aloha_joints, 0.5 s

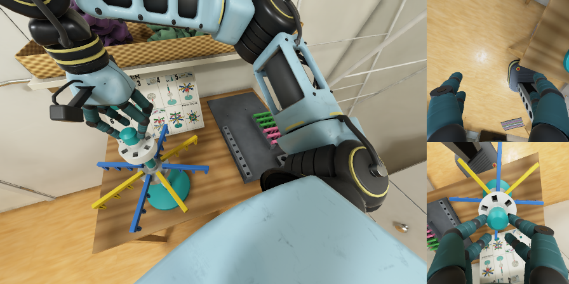R joints 114 24 -81 100 -65 103 -152, 382 -31 342, 1 0 -100, 60 80 1, 30, tips 19 -23 131, 19 23 131, -19 20 131, -19 -19 131. L joints 23 102 -11 123 -74 94 -60, 354 379 236, 0 0 -100, 0 -100 0, 112, tips 19 66 131, 19 -66 131, -19 -66 131, -19 66 131. Torso joints 632. Base. Head -38 54. Camera 111 -43 572, 46 -36 -81, -62 -79 0
[0.396, 1.783, -0.191, 2.145, -1.290, 1.638, -1.048, 1.00, 0.019, 0.066, 0.131, 0.019, -0.066, 0.131, -0.019, -0.066, 0.131, -0.019, 0.066, 0.131, 1.992, 0.410, -1.417, 1.749, -1.137, 1.795, -2.647, 0.27, 0.019, -0.023, 0.131, 0.019, 0.023, 0.131, -0.019, 0.020, 0.131, -0.019, -0.019, 0.131, 0.632, 0.000, 0.000, 0.000, -0.663, 0.943]

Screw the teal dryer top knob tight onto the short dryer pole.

[0.398, 1.785, -0.195, 2.145, -1.289, 1.636, -1.049, 1.00, 0.019, 0.066, 0.131, 0.019, -0.066, 0.131, -0.019, -0.066, 0.131, -0.019, 0.066, 0.131, 2.110, 0.443, -1.525, 1.802, -1.040, 1.726, -1.801, 0.09, 0.019, 0.001, 0.121, 0.019, -0.013, 0.113, -0.019, -0.010, 0.116, -0.019, 0.012, 0.115, 0.632, 0.000, 0.000, 0.000, -0.662, 0.943]
